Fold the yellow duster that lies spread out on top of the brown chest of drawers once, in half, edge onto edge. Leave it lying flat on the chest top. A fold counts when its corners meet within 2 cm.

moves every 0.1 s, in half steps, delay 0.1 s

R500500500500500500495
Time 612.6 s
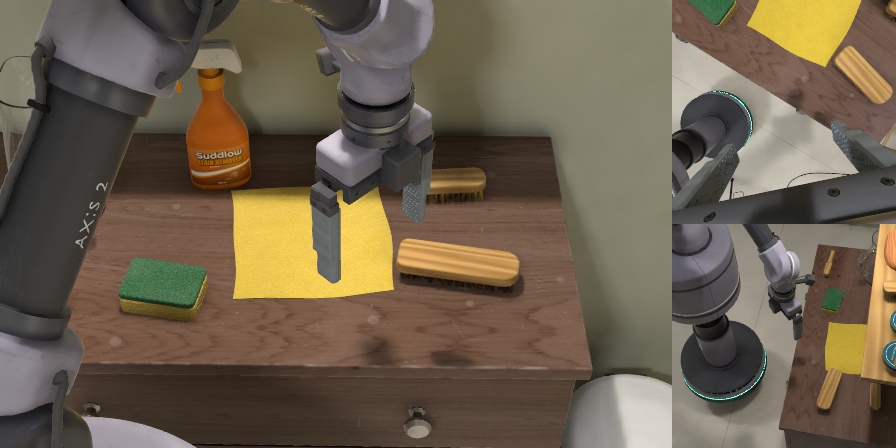C544 R508701453500600500571500570110e473583401

R496508512502504501500
R489518530504510502485
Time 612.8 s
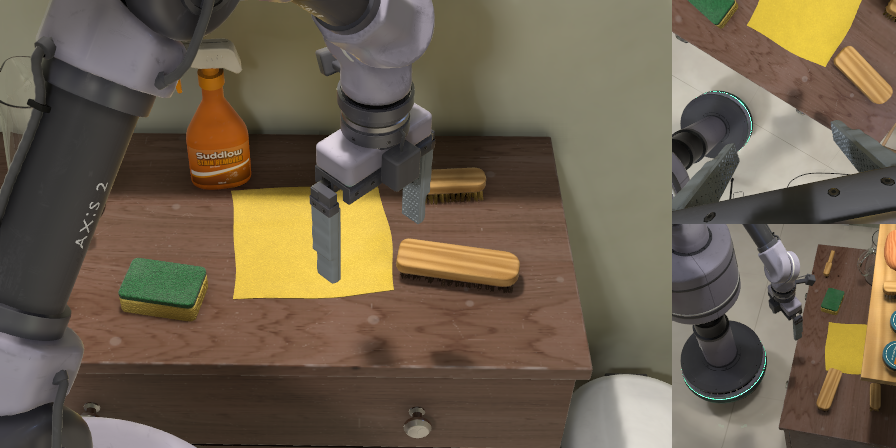C544 R508701453500600500572500570110e473583401

R479532554505516503500
R468548576507522504490
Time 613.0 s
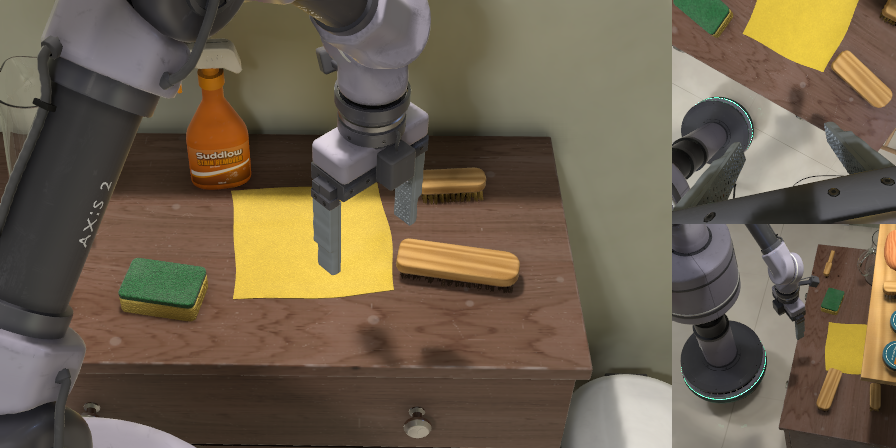C544 R507702456499600501574500568095e473585403

R465554588512526504500
R465556592512528504490
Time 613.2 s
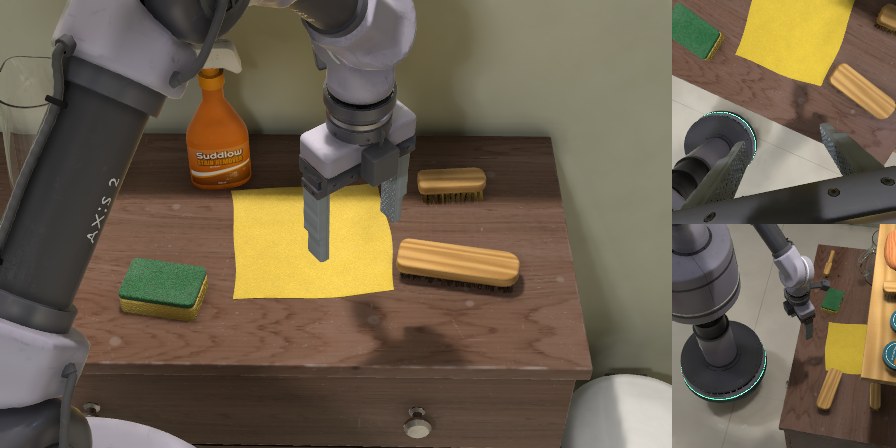C544 R503709466498600504581499559085e473589408

R466554590512528504500
R465554592513528505490
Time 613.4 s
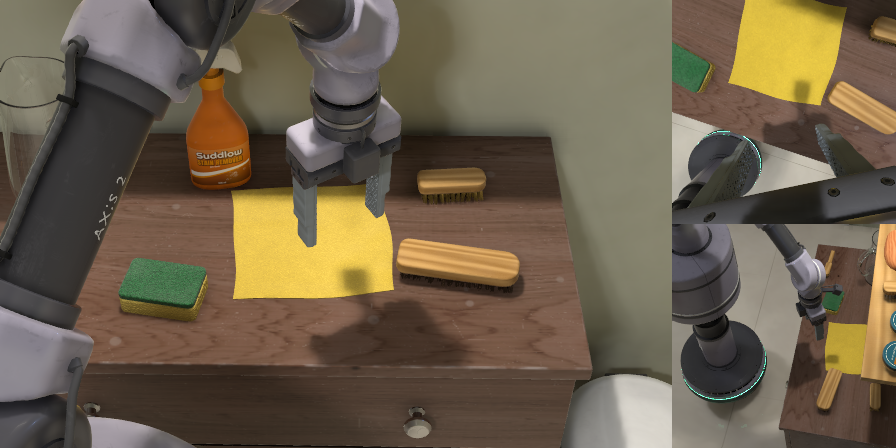C544 R499715476497600508586498550075e473595414

R465556592513528505500
R466558590513528505495
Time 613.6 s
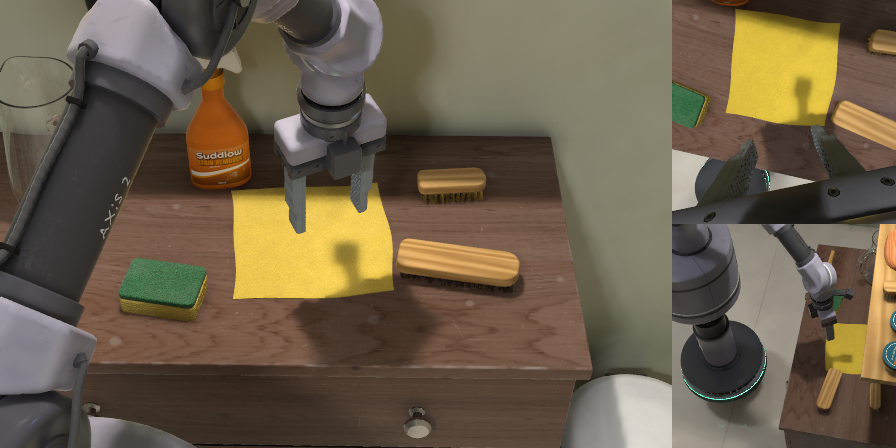C544 R495721486497599512591498541065e472601420

R467562587513528505500
R469566583513528505500
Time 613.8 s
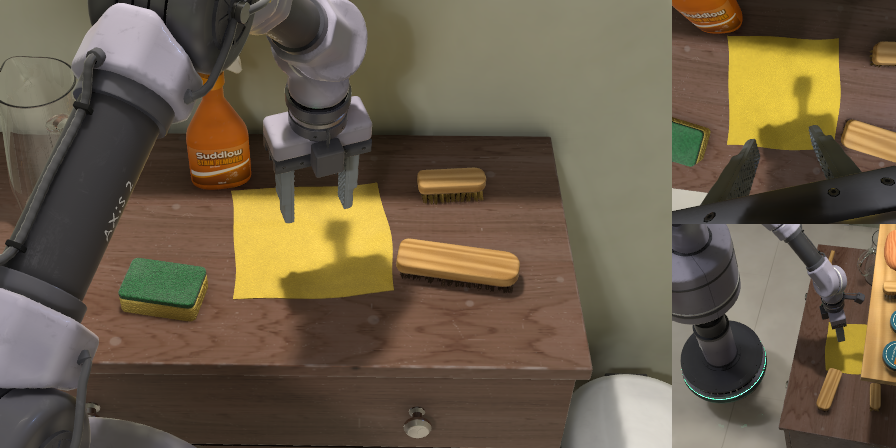C544 R492727495497599516595498531060e471609425

R477570564513524505500
R485570539512520504500
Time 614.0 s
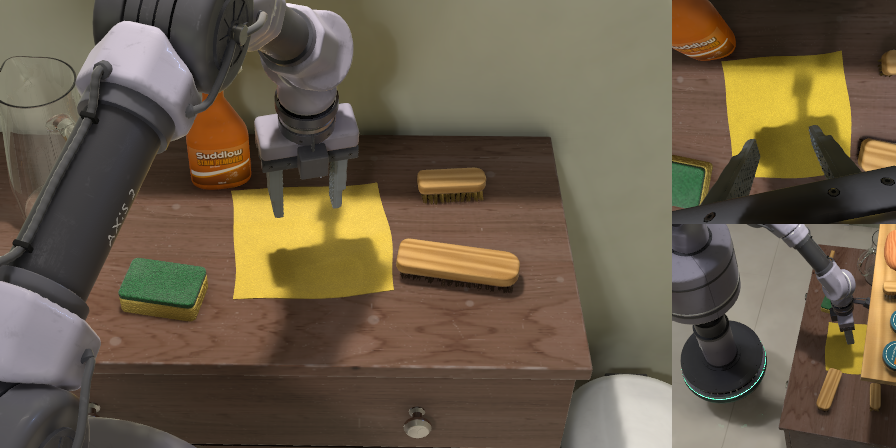C544 R489735504497598520598499521060e470617430

R495560520510518503500
R498546508508514502500
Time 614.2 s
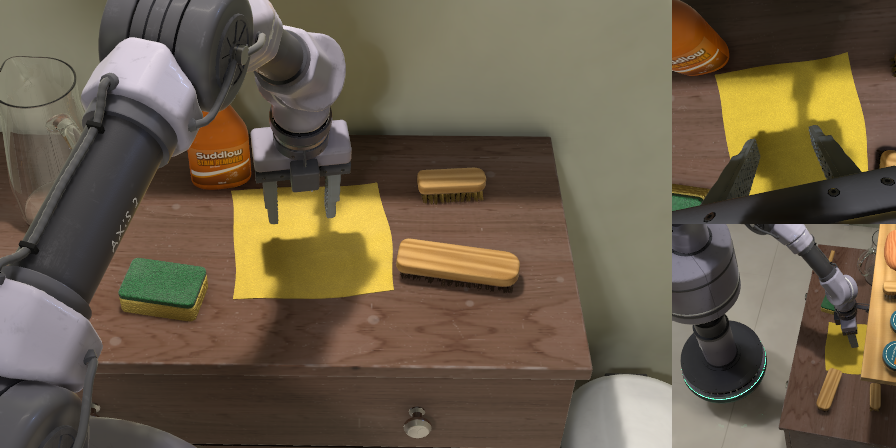C544 R487742507497597523599500514060e469624433

R499530502
hold
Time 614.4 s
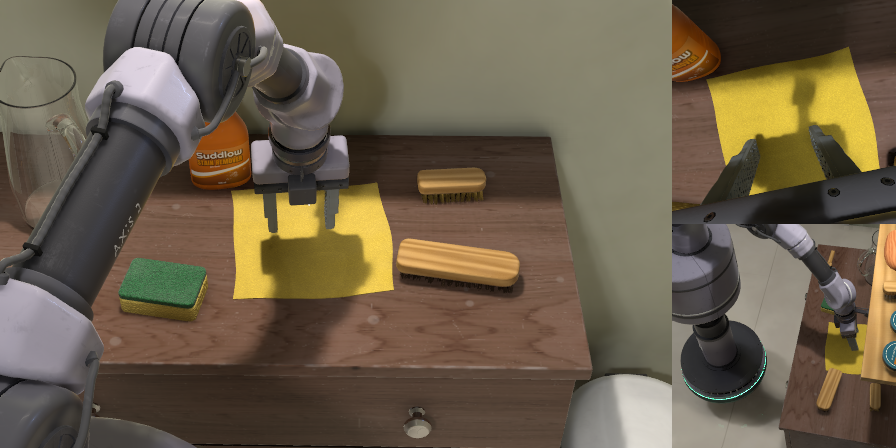C544 R487747507498597525600500509060e469627434

R500502500502502501500
hold
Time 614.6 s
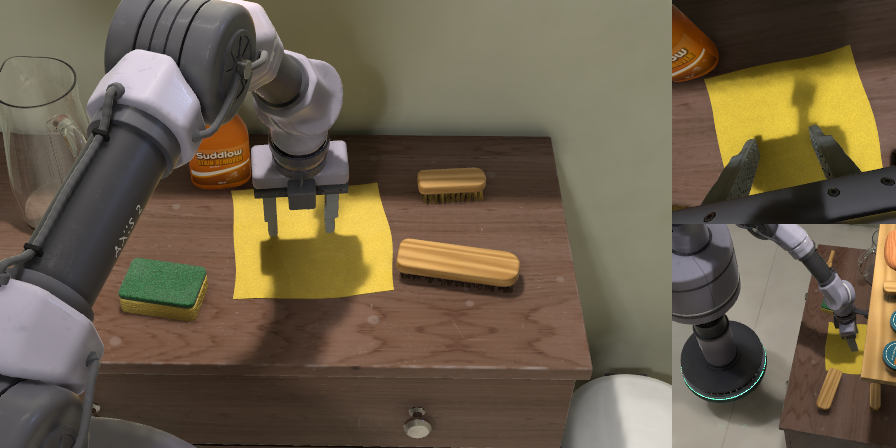C544 R487747507498597525600500509060e469628434

hold
R502506501
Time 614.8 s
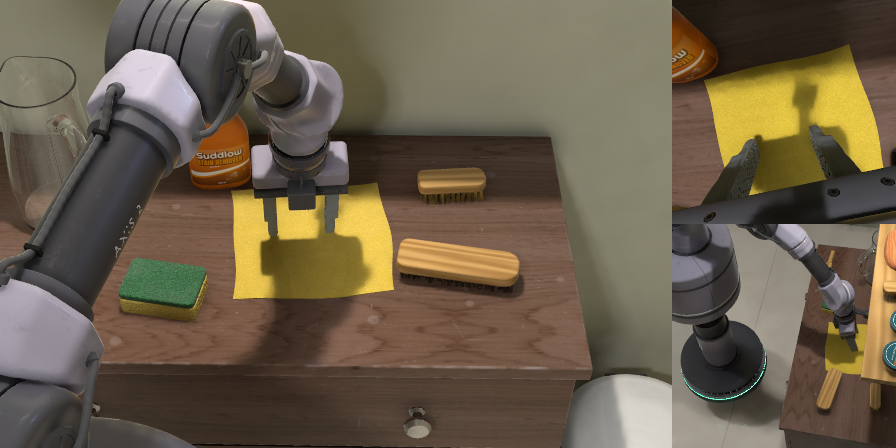C544 R487747507498597526600500508060e469628434

R500516500
R500522500
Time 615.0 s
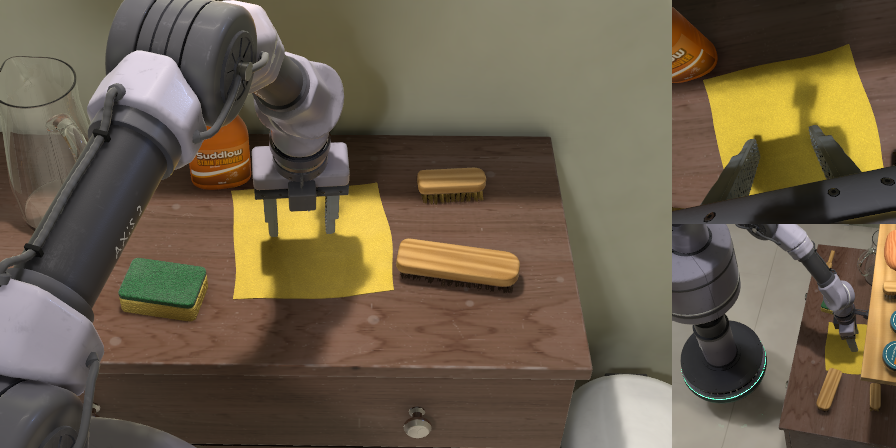C544 R487748507498597526600500508060e469629434

R500524500
R500518500
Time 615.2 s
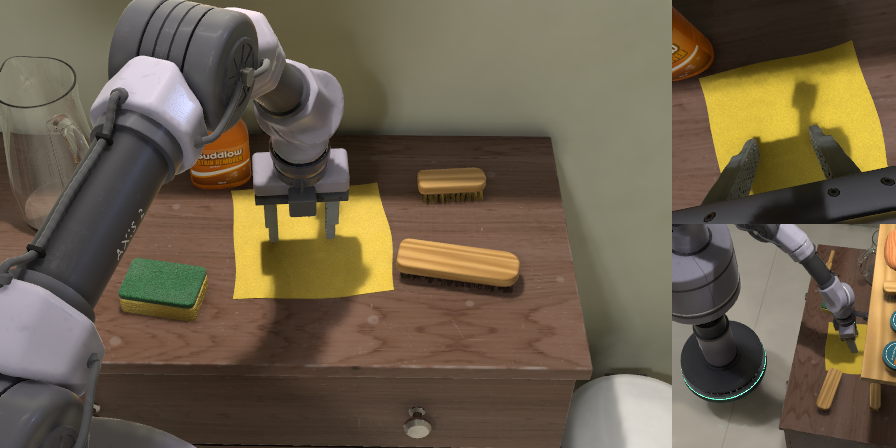C544 R487751507498597526600500509060e470630434

hold
R500500500
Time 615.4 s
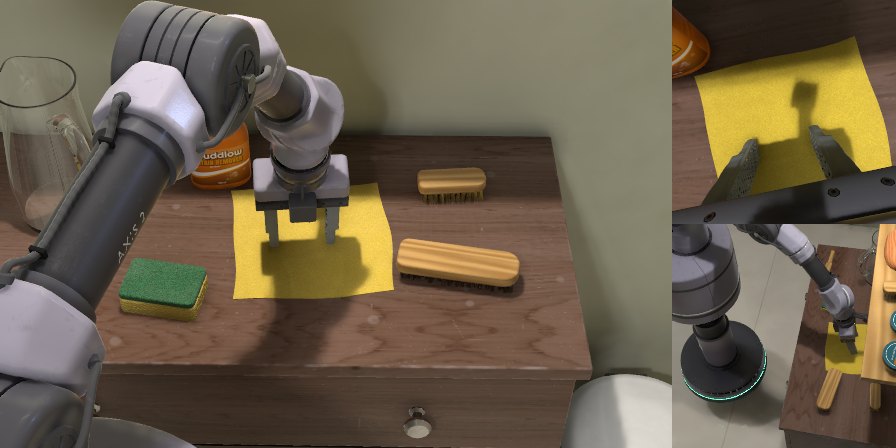C544 R487753507497597526600500508060e470632435

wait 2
R500502500
hold
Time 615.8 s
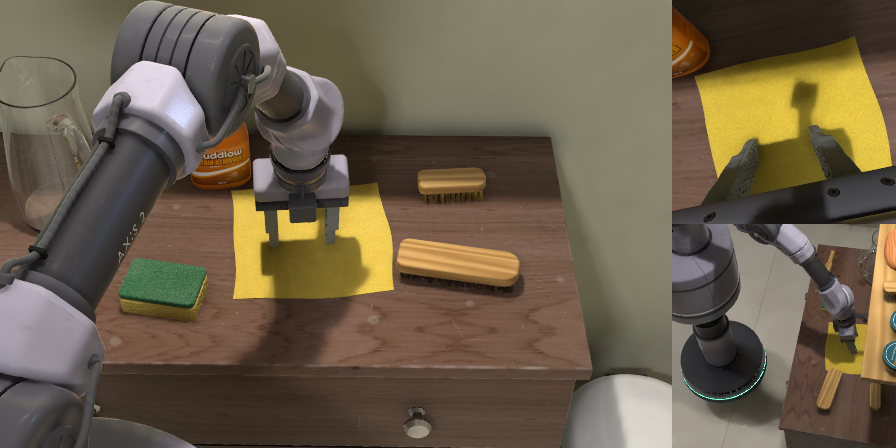C544 R487753507498597526600500508060e470632435

R500504500
hold
R500504500
hold
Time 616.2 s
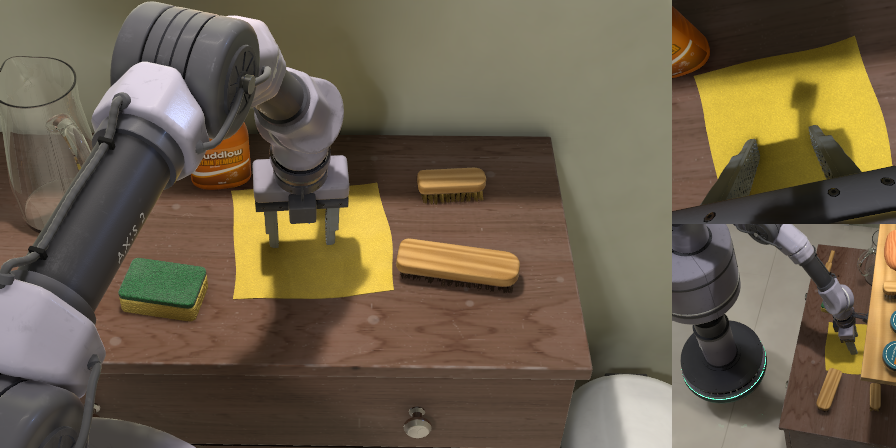C544 R487753507498597526600500508060e470632435

R495504497
R485504495
R479504494
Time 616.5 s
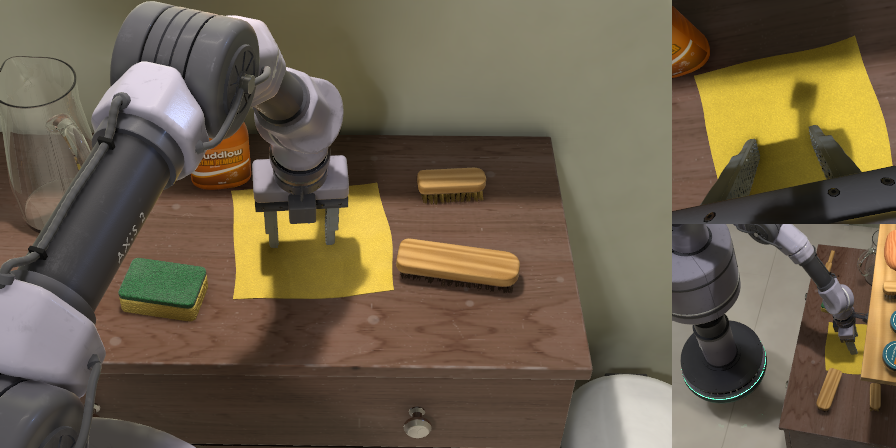C544 R487753507498597526600500508060e470632435

R475504492
R481504493
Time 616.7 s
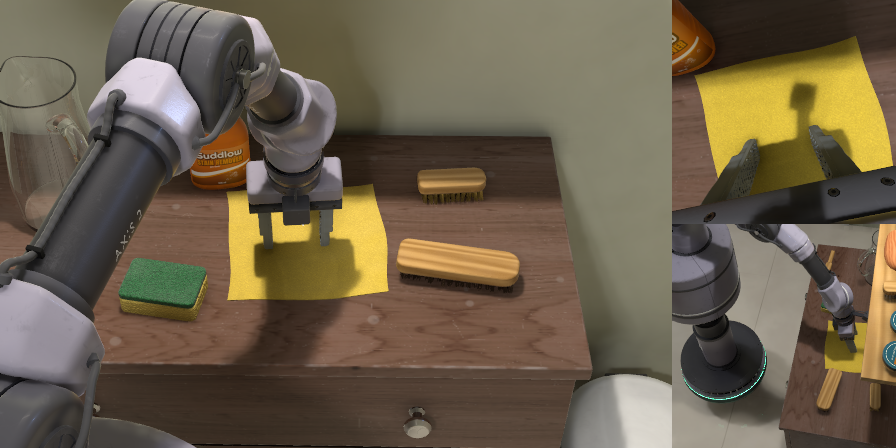C544 R485753506498597526600500508060e469631435

hold
hold
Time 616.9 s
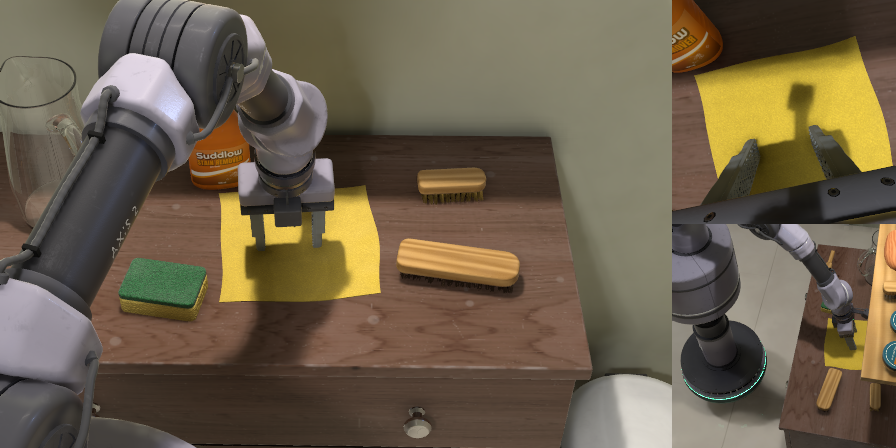C544 R483753506498596526600500508060e467630435

R500498500500500500495
R502490501
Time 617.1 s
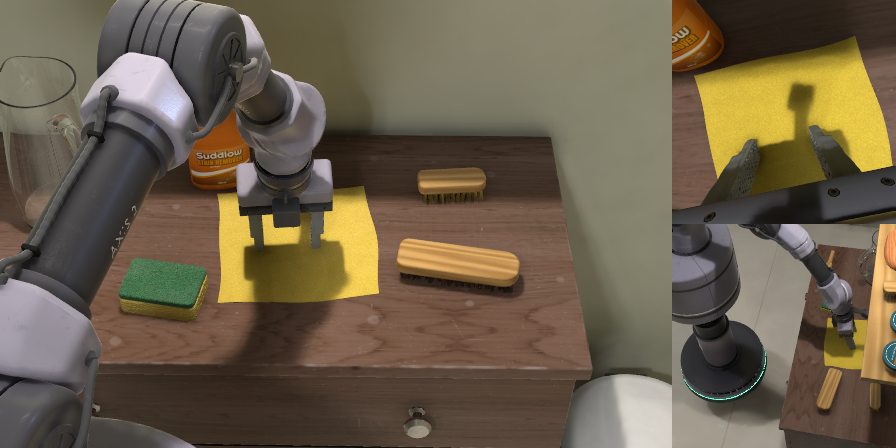C544 R483753506498596526600500508060e467630435

R509482500500500500490
R533478501500500500491
